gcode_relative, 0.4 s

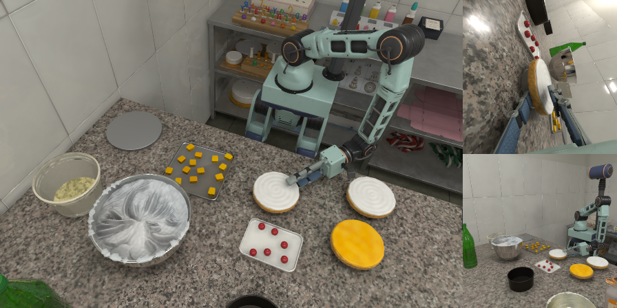R 430 122 911, 72 -65 -24, 18 -16 97, 40. Base. Camera 1096 137 1784, -61 -22 -76, -37 93 3

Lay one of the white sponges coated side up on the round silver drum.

G91 G1 X0.0 Y0.0 Z0.0 A0.0 B0.0 C0.0 S16.5
